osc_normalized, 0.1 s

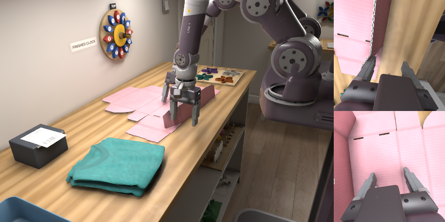R 514 -24 22, 3 46 -89, 100 -7 0, 78. L 384 156 48, 4 1 -100, -100 7 -4, 73. Base. Camera 47 940 492, 41 -80 -43, -89 -45 -3

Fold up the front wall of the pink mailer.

[0.000, 0.000, 0.000, 0.000, 0.000, 0.000, -0.70, 0.006, -0.084, 0.002, 0.000, 0.000, 0.000, -0.20, 0.000, 0.000, 0.000]
